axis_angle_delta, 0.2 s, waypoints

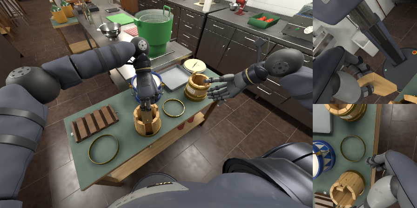R 414 -321 1175, 40 80 -44, 15 -53 -83, 96, tips 15 -12 123, 21 106 124, 4 106 125, -13 107 122, -28 104 102. L 411 -43 1132, -8 1 -100, 100 0 -8, 12, tips 14 -32 124, 24 -58 126, 5 -59 125, -10 -42 56, -22 -41 51. Base. Head -14 53. Camera 121 -20 1529, 58 -14 -80, -24 -97 0

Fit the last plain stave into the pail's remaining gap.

right position: 0.1 0.1 0.1; rotation: -0.96 0.04 0.28 0.1; index: 0.0 0.0 0.0; middle: 0.0 0.0 0.0; ring: 0.0 0.0 0.0; little: 0.0 0.0 0.0
left position: -0.4 -0.5 -11.0; rotation: -0.33 -0.01 -0.94 0.6; gripper: 0.0; thumb: 0.3 -2.3 -0.8; index: -0.3 1.3 -0.5; middle: 0.0 0.9 -0.4; ring: 0.0 0.1 0.1; little: 0.0 0.0 0.0
base: 0.0 0.0 0.0
